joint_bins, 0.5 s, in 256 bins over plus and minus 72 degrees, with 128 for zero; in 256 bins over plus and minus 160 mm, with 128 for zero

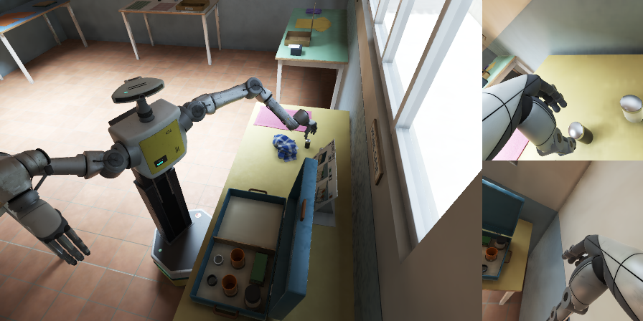R joints 49 126 -17 110 119 -76 21, 438 -511 653, 0 0 -100, 100 0 0, 104, tips 9 -10 133, 25 112 135, 7 113 135, -11 113 131. L joints 30 88 -72 73 57 -48 105, 457 862 113, 0 0 -100, -8 -100 0, 56, tips 13 -15 134, 25 -87 135, 6 -87 135, -11 -88 131. Torso joints 832. Base. Camera 1061 -474 1326, -48 51 -71, 76 64 -5

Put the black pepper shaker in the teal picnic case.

128 128 127 128 128 128 128 255 128 128 128 128 128 128 128 128 128 128 128 128 127 119 122 118 125 135 132 112 129 124 128 128 132 128 128 132 128 128 132 128 129 128 128 128
